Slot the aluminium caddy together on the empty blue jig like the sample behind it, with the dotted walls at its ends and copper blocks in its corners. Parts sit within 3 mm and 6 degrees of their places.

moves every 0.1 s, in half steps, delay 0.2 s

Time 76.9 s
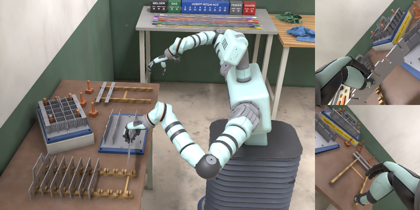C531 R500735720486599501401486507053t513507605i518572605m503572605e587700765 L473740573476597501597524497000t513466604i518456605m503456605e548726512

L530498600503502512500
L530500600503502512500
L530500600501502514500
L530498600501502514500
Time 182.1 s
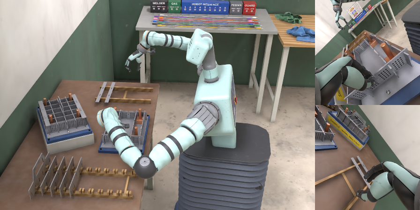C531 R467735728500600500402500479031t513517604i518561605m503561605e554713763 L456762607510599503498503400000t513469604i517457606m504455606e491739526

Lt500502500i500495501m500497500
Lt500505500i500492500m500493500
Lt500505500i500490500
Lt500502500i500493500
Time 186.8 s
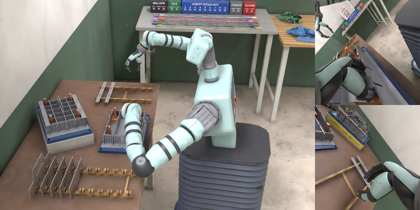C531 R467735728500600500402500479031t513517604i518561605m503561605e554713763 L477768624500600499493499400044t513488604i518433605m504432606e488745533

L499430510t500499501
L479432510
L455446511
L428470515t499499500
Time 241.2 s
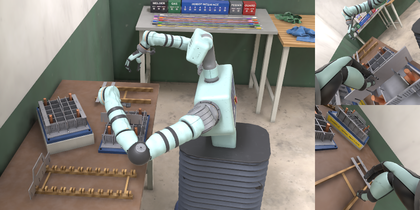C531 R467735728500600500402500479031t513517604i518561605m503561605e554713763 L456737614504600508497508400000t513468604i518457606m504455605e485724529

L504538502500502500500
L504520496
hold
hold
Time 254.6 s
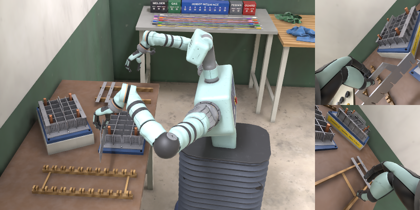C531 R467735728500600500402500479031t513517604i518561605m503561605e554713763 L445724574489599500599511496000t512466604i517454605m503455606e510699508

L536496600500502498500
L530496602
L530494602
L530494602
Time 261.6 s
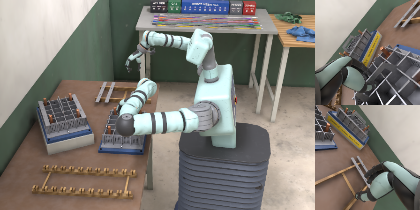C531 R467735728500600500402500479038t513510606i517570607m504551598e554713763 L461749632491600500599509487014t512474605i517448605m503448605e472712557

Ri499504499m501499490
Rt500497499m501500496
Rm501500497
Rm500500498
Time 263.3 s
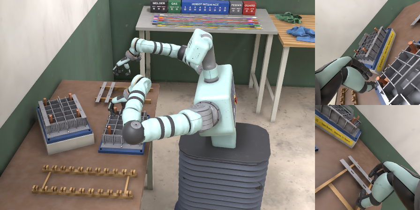C531 R449745727498600492400498496021t513516590i514563591m505536562e539723758 L454735610489599501599511488014t512474605i517448605m503448605e482707533

R458538498498510502500t500504499i501494498m500500499 L471500407500496502500
R464542498498508502500t500501500i500499500m500501500 L471498407500498504500
R470540501t500504499i500496499m500500499 L473496411500498504500
R478534502t500500501i499503501m500500501 L476498417
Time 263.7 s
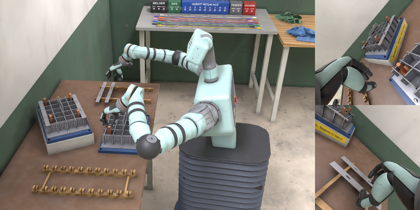C531 R438753727497599489400498506020t513516590i514561591m505536562e531729753 L448735590488599501599512491014t512474605i517448605m503448605e496708516

R486528503 L479498431500498502500
R492520501 L485498450
R496510502 L493498469
L499496488500498500500
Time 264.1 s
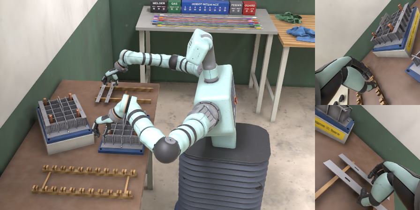C531 R432761727496599488400497507018t513518591i514561591m505537562e527733750 L442735572486599501599514492014t512474605i517448605m503448605e512703507

R502498500 L502496498
hold
hold
hold
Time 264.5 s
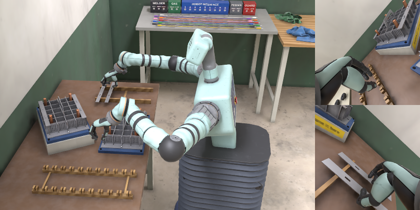C531 R431763727496599488400497507019t513518591i514562591m505537563e527734749 L440735568486599501599514493014t512474605i517448605m503448605e515701506

hold
L504498502
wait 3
R504510502
R504524502
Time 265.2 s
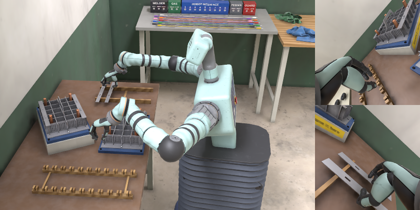C531 R431763727496599488400497507019t513518591i514562591m505537563e527734749 L441735568486599501599514493014t512474605i517448605m503448605e514701506

R504532502500500502500
R504534504
R504528502
R502520500
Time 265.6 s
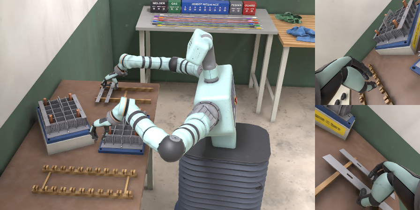C531 R432768727496599488400496507019t513518591i514562591m505537563e528737749 L441735568486599501599514493014t512474605i517448605m503448605e514701506

R502510498
hold
hold
Rt501503499i500498500
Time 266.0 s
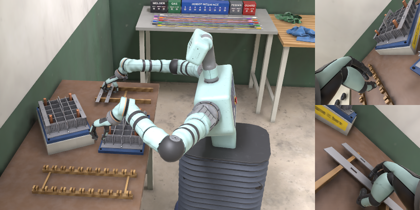C531 R432773728495599488400496507019t513518591i514562591m505537563e529739749 L441735568486599501599514493014t512474605i517448605m503448605e514701506

Rt501505499i501495500
Rt501505500
Ri500495500
Ri500495500
Rt500501500
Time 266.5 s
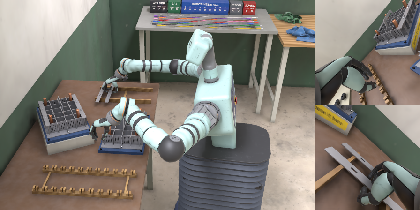C531 R432773728495599488400496507013t514522590i514558591m505537563e529739749 L441735568486599501599514493014t512474605i517448605m503448605e514701506

Rt500502500i500495501
Ri500501500
Rt500500499i500498499m500500499
Rt500502498i501497497m500500497
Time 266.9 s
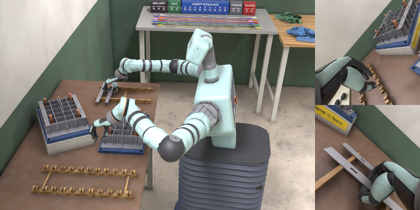C531 R432773728495599488400496507009t514524591i515554592m505537563e529739749 L441735568486599501599514493014t512474605i517448605m503448605e514701506

Ri501496498
Rt501503499i501496499m500500497
Rm500500497
Rt500503499
Rt500504499i500496499m500500497
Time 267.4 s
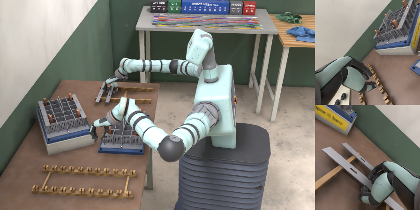C531 R432773728495599488400496507008t514524590i515553591m505537560e529739749 L441735568486599501599514493014t512474605i517448605m503448605e514701506

R502494500
R502484500
R502476500m500501498
R502482500
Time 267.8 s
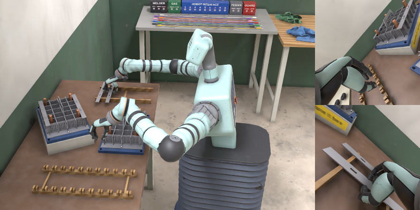C531 R432773728495599488400496507008t515524590i515553592m505537556e529739749 L441735568486599501599514493014t512474605i517448605m503448605e514701506

hold
hold
R502478500
R502454498
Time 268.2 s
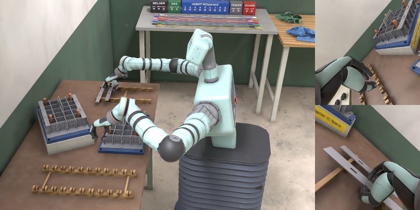C531 R432770728495599488400496507009t515524591i515553592m505538554e528738749 L441735568486599501599514493014t512474605i517448605m503448605e514701506

R502428498500502500500
R503412492
R504418464500502498500
R507436436500500496500 L502498500
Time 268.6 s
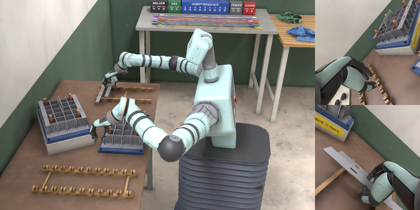C531 R432761728495599488400496508009t515524591i515553592m505538554e527734750 L441735568486599501599514493014t512474605i517448605m503448605e514701506

R507464414501500494500
R508486400501500494500
R509496398501500494500
R510498399499500494500
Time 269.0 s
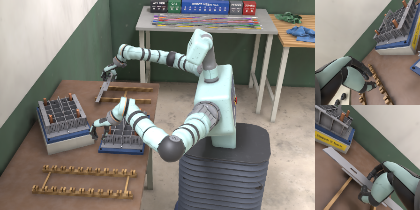C531 R433748715498599489400499509009t515524591i515553592m505538554e522727747 L441735569486599501599514493014t512474605i517448605m503448605e514701506

R511496397499500492500
R509496398499498492500
R509496398499498494500
R510498399499500494500
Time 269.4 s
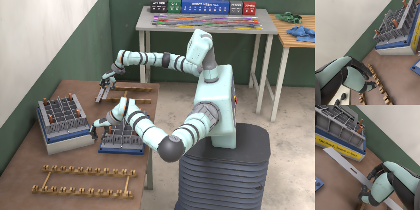C531 R434748692503599489400504509009t515524591i515553592m505538554e513725739 L441736569486599501599514493014t512474605i517448605m503448605e514701506

R510496399499500494500
R510496399499500494500
R509496398499500494500
R508496400499500494500
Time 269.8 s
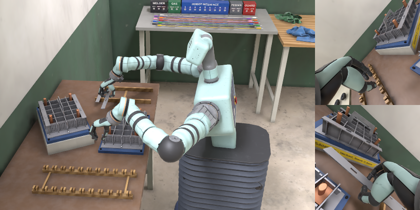C531 R436748670508599489401509509009t515524591i515553592m505538554e503723727 L440736568486599501599514493014t512474605i517448605m503448605e514701506

R510496401499500494500e470496420
R510500405497498494500
R510518423497498494500
R512536445499500492500
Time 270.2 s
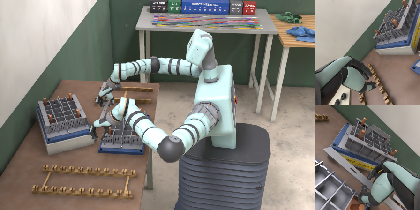C531 R438748647513598488401514509009t515524591i515553592m505538554e496720711 L440736568486599501599514493014t512474605i517448605m503448605e514701506

R511540473499500492500
R507534493498500496500
R504518502
R504504502
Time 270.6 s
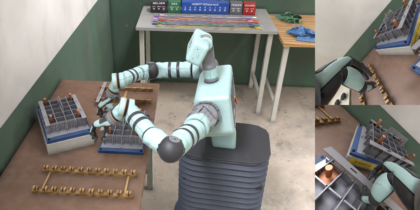C531 R439755634520597488402521508009t515524591i515553592m505538554e493722700 L440736568486599501599514493014t512474605i517448605m503448605e514701506

hold
hold
hold
hold
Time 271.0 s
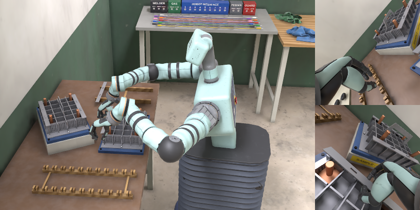C531 R440758634520597487403521508009t515524591i515553592m505538554e494724700 L441736568486599501599514493014t512474605i517448605m503448605e514701506

hold
hold
R504496504
hold
R504496502
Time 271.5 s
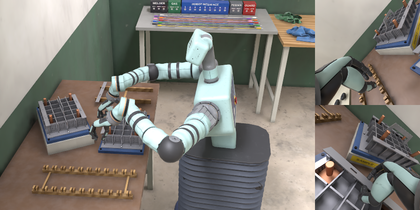C531 R440758634520597487403521508009t515524591i515553592m505538554e494724700 L440736568486599501599514493014t512474605i517448605m503448605e514701506

hold
hold
R504502502500500498500
R504506504
R504506504
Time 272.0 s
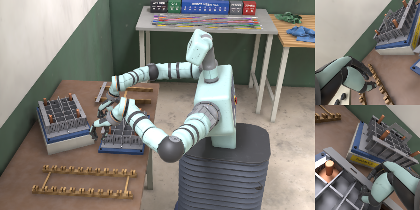C531 R440758634520597487403521508009t515524591i515553592m505538554e494724701 L440736568486599501599514493014t512474605i517448605m503448605e514701506

R504502502
R504500500
R504500500
R506498503
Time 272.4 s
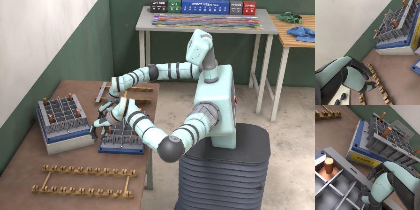C531 R440760634521597487403522508009t515524591i515553592m505538554e494725701 L440736568486599501599514493014t512474605i517448605m503448605e514701506

R508498503
R510498501500500502500
R510498501501500506500t501503499i501495497
R506498501502500518500
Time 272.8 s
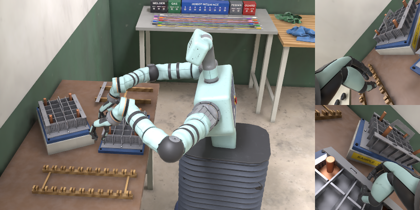C531 R441760634521597487403522508009t515524591i515553592m505538554e494725701 L440736568486599501599514493014t512474605i517448605m503448605e514701506

R504498500501500528500
R504498502500500520500
hold
hold
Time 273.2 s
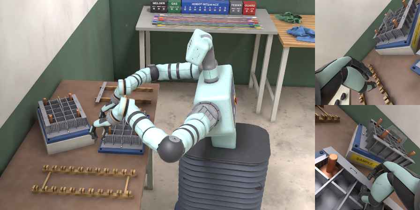C531 R441761634507599488401508508009t515524591i515552591m505538554e495727704 L440736568486599501599514493014t512474605i517448605m503448605e514701506

hold
R502500500502500504500
R500502500501500508500
R500504502499500510500
R502504502499500508500
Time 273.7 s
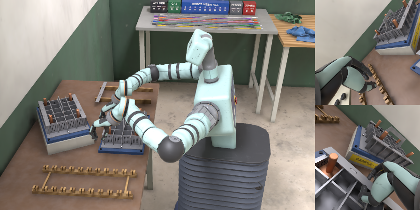C531 R441761634505599489400505508009t515524591i515552591m505538554e495728704 L440736568486599501599514493014t512474605i517448605m503448605e514701506

hold
R502496502500500502500t500502499i501497499
Rt500501500i500499500
Rt500499500i500501500
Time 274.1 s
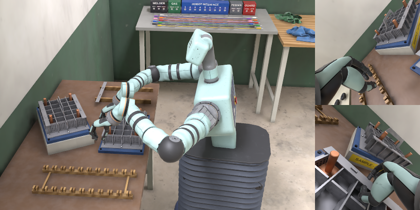C531 R440762634499599489400500508009t515524591i515552591m505538554e496729705 L441736568486599501599514493014t512474605i517448605m503448605e514701506

Rt500498500
Rt500498500i500502499
Rt500497500i500502500
Rt499496500i499504500
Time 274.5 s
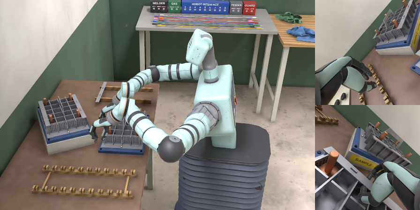C531 R440762634499599488400500508011t515522591i515553591m505538554e496729705 L441736568486599501599514493014t512474605i517448605m503448605e514701506

Rt499498500i499504501m500499503
Rm500499504
Ri500502500m500499504
Rm500500503
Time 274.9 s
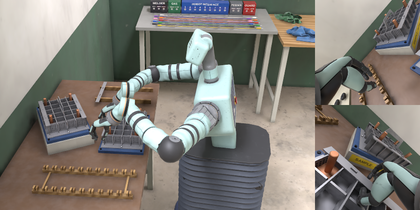C531 R440762634499599488400500508016t515519591i514558591m505537556e496729705 L440736568486599501599514493014t512474605i517448605m503448605e514701506

hold
hold
R502478500t500498499i500502500m500500502
R502456500
R504432502m500500502
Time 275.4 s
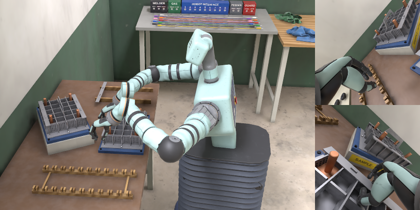C531 R440762634499599489400500508016t514519591i514559591m505537559e496729705 L440736568486599501599514493014t512474605i517448605m503448605e514701506

R503418508t499499500
R497426532m500500501
R488446561
R483470585
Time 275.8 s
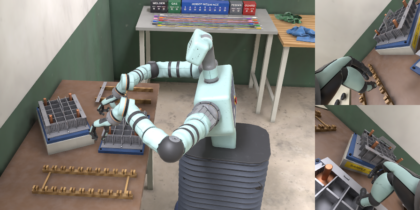C531 R440749635499599489400500508019t514517590i514561591m505537562e494722705 L440736568486599501599514493014t512474605i517448605m503448605e514701506

R480490596500500502500
R480498600
R480500600
R480500598
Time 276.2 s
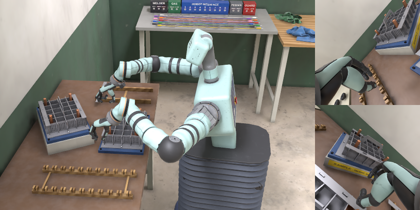C531 R436742652498599488400499508019t513517590i514561591m505537562e498719717 L440736568486599501599514493014t512474605i517448605m503448605e514701506

R480500598
R480500600500500502500
R482500601
R482500601
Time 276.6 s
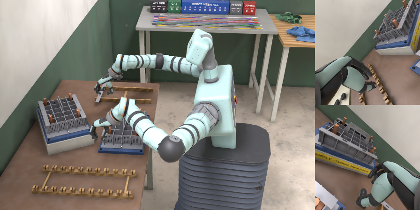C531 R431743673498599488400499508019t513517590i514561591m505537562e504722729 L441736568486599501599514493014t512474605i517448605m503448605e514701506

R480500598
R480500598500500502500
R480500600
R480500600502500502500
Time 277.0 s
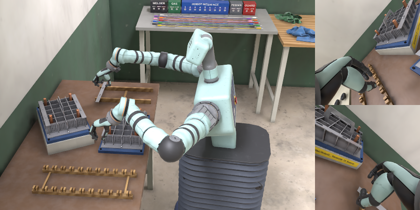C531 R426743695498599488400499508019t513517590i514561591m505537562e511723737 L441736568486599501599514493014t512474605i517448605m503448605e514701506

R480504596
R483522587
R486544575
R491560547
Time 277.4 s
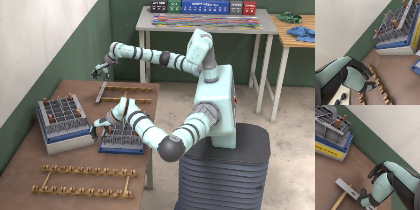C531 R421745717497599488400498507019t513517590i514561591m505537562e514723741 L441735569486599501599514493014t512474605i517448605m503448605e514701506

R498566520
R502556504500500504500
R502540500
R504520498
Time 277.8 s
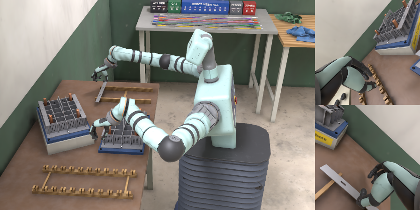C531 R418757728497599488400498507019t513517590i514561591m505537562e515729741 L440736569486599501599514493014t512474605i517448605m503448605e514701506

hold
hold
hold
R502496500
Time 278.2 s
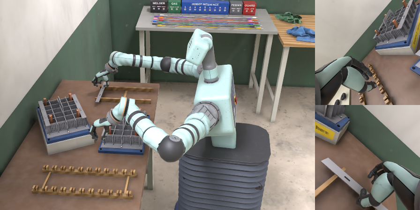C531 R418763728495599488400496507019t513517590i514561591m505537562e516732741 L441736569486599501599514493014t512474605i517448605m503448605e514701506

R502498500
R502508500
R504522500502502498500
R506530501
R504534500500500500500
R504528500
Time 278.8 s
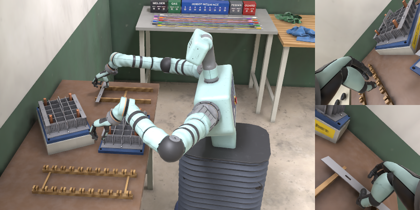C531 R418766728496599488400497508019t513517590i514561591m505537562e516733741 L441736569486599501599514493014t512474605i517448605m503448605e514701506

R504518500
R504508500
R502502500
hold
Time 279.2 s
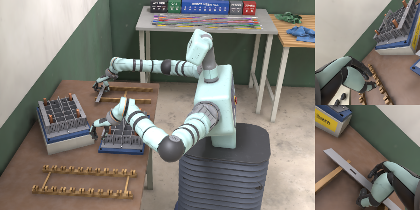C531 R419772729496599488400497508019t513517590i514561591m505537562e517737740 L440736569486599501599514493014t512474605i517448605m503448605e514701506

R502496500t501503500i500498500
Rt501505500i500495500
hold
Rt500503500i500495500
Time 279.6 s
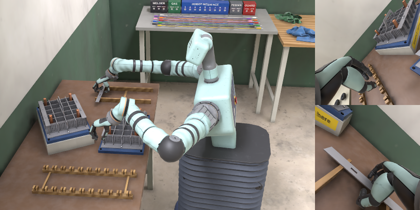C531 R419773729496599488400497508019t514517590i514561591m505537562e517737740 L441736568486599501599514493014t512474605i517448605m503448605e514701506

Rt500502500i500496500
Rt500502500i500495500
Rt500502500i500495500
Rt500501500i500499500
